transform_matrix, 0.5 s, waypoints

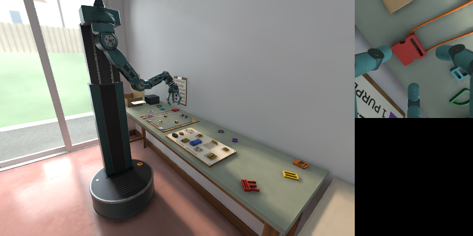R 68 500 77, 1 4 -100, -84 -54 -3, 65, tips 0 -41 153, 35 20 153, -35 20 153. Base. Camera 1197 -269 463, -76 54 -36, 58 81 0
matrix: 0.545 -0.839 0.008 0.068 -0.838 -0.544 0.044 0.500 -0.032 -0.031 -0.999 0.077; gripper: 0.065; thumb: 0.000 -0.041 0.153; index: 0.035 0.020 0.153; middle: -0.035 0.020 0.153
base: 0.000 0.000 0.000

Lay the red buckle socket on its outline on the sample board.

matrix: 0.570 -0.822 0.000 0.058 -0.822 -0.570 0.000 0.503 0.000 0.000 -1.000 0.067; middle: -0.035 0.020 0.152
